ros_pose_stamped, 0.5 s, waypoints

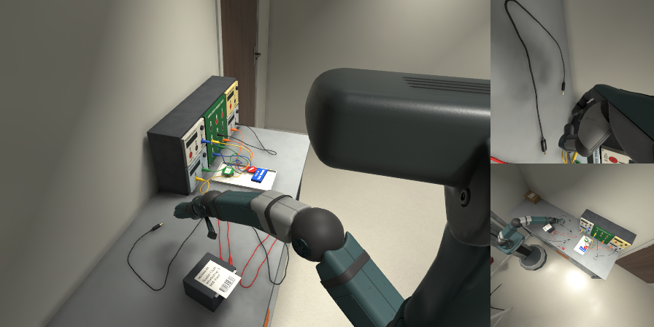R 476 652 102, 62 8 -78, -16 99 -3, 11, tips 17 28 106, 17 66 108, 7 43 74. Base. Camera -193 271 857, 78 23 -58, 28 -96 0
pose: {position: {x: 0.4757, y: 0.6518, z: 0.1022}, orientation: {x: -0.082, y: 0.940, z: 0.012, w: 0.330}}
gripper: {position: 0.0114}
thumb: {thumb_x: 0.0172, thumb_y: 0.0280, thumb_z: 0.1064}
index: {index_x: 0.0174, index_y: 0.0656, index_z: 0.1080}
middle: {middle_x: 0.0066, middle_y: 0.0432, middle_z: 0.0737}
base: {forward: 0.0000, left: 0.0000, turn_left: 0.000}

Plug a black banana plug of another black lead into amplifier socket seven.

pose: {position: {x: 0.5734, y: 0.6602, z: 0.0619}, orientation: {x: -0.060, y: 0.917, z: 0.027, w: 0.394}}
gripper: {position: 0.0113}
thumb: {thumb_x: 0.0172, thumb_y: 0.0281, thumb_z: 0.1064}
index: {index_x: 0.0174, index_y: 0.0662, index_z: 0.1082}
middle: {middle_x: 0.0066, middle_y: 0.0439, middle_z: 0.0730}
